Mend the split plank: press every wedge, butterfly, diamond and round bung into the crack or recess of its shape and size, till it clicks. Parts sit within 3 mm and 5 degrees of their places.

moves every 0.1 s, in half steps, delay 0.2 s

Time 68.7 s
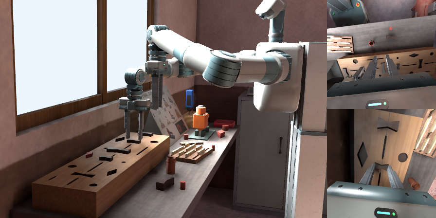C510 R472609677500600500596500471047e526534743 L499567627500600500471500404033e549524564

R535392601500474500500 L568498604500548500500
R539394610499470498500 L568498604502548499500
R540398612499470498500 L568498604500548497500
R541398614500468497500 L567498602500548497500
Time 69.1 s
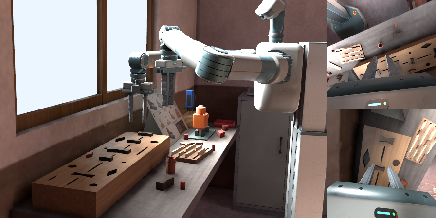C510 R476592687499600500598501481047e524523759 L509567643499600499447499415033e543521569

R542402615502468499500 L567502602502548499500
R543410620502466499500 L567510602502548499500
R546432627502466499500 L569528601502550499500
R548454636500464497500 L569548601500550500500
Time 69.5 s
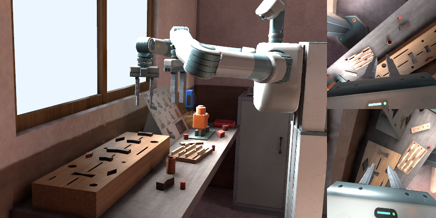C510 R482576705499600499600501498047e525514779 L520567659500600499426499432033e534519579

R550476642500462497500 L566568600500548500500
R550490642500460497500 L565582599500546500500
R551496644502460499500 L563590595502544499500e441554603
R551500644502460499500 L563594593502544499500
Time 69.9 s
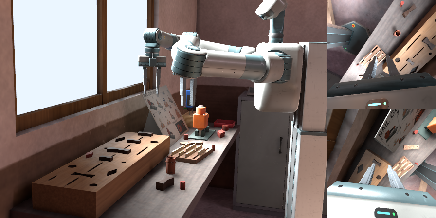C510 R489567725499600500598501518047e530510800 L530573675500600499411499455033e524522593

R551500644502460499500 L563596593502544499500
R552500643500460497500 L563596593502544499500
R551498641500462497500e577512615 L563596593500544500500
R551498641502462499500 L562596591500544500500
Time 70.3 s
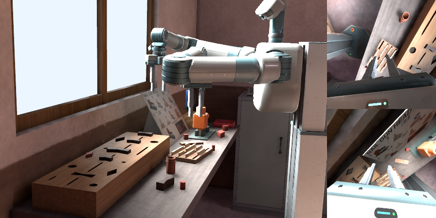C510 R497566748499600500592501539047e539512821 L540588690500600499402500478033e515530611

R547498635502464499500 L562596591501544502500
R544498624502466499500 L562594591503544500500
R535498596500472500500 L563592593503544500500
R526498565500480500500 L562588591503544500500
